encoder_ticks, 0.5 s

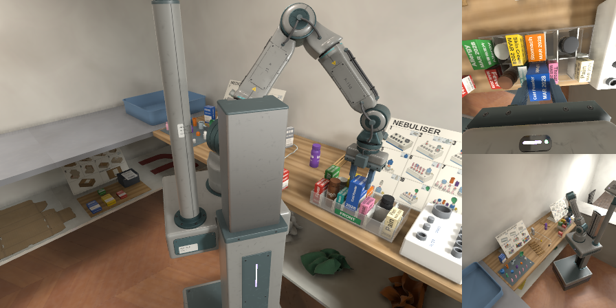R joints 66 34 -48 121 38 42 -79, -53 -407 942, 0 0 -100, -87 -49 0, 41. Torso joints 554. Base. Camera -677 177 1450, 86 -21 -46, -25 -97 -2
2804,2433,1501,3421,2480,2527,1151,41,554,0,0,2048

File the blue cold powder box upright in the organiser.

2850,2474,1560,3430,2534,2474,1108,36,554,0,0,2048
